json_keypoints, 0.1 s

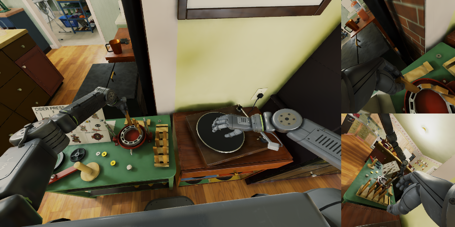R 361 -240 341, 14 37 -92, 34 86 39, 49, tips 12 8 104, 17 69 105, 3 70 105, -11 70 102, -23 72 92. L 640 222 188, -28 -14 -95, -96 2 28, 5, tips 12 -28 104, 20 -45 106, 5 -47 105, -9 -35 47, -18 -35 43. Base. Head -6 52. Camera 130 -9 788, 62 -6 -78, -10 -99 0
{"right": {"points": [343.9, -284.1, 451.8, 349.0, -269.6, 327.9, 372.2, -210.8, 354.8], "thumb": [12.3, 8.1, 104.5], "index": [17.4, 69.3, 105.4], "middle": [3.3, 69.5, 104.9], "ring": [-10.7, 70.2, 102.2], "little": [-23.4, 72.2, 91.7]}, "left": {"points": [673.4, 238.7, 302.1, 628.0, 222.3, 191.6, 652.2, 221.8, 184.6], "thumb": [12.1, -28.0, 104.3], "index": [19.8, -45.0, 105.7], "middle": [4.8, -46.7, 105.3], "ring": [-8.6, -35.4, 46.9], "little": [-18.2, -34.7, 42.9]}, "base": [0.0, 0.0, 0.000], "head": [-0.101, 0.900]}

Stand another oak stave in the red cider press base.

{"right": {"points": [343.3, -283.7, 452.0, 348.5, -269.1, 328.2, 371.5, -210.5, 355.0], "thumb": [12.5, 8.5, 104.4], "index": [17.3, 68.8, 105.4], "ring": [-10.7, 70.3, 102.2], "little": [-23.5, 72.3, 91.7]}, "left": {"points": [672.5, 237.1, 292.4, 629.7, 220.8, 181.1, 648.9, 220.5, 175.5], "thumb": [14.1, -40.2, 100.3], "index": [18.5, -37.5, 102.6], "middle": [4.5, -41.5, 102.9], "ring": [-9.0, -35.8, 46.4], "little": [-17.7, -33.9, 43.5]}}
